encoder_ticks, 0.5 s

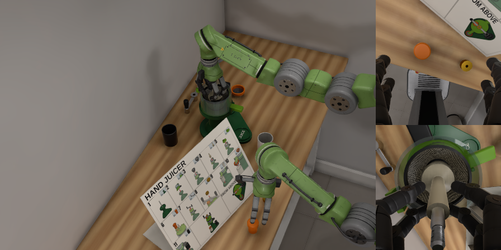R joints 16 58 23 30 123 143 -38, 671 -371 223, 0 0 -100, -82 57 0, 34, tips 19 -25 146, 18 25 146, -18 18 145, -18 -18 145. L joints -23 -28 88 59 128 140 -115, 456 28 145, 13 -9 -99, 8 -99 10, 126, tips 18 74 147, 18 -74 147, -18 -74 147, -18 74 147. Torso joints 758. Base. Camera 394 993 1572, 18 -65 -74, -98 -19 -8
2232,2709,2304,2389,3450,3679,1619,34,19,-25,146,18,25,146,-18,18,145,-18,-18,145,1782,1725,3046,2719,3502,3642,741,126,18,74,147,18,-74,147,-18,-74,147,-18,74,147,758,0,0,2048

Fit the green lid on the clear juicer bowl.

2239,2753,2399,2292,3386,3759,1565,63,18,-39,147,18,39,147,-18,38,146,-18,-38,146,1782,1725,3043,2720,3503,3639,743,126,18,74,147,18,-74,147,-18,-74,147,-18,74,147,760,0,0,2048
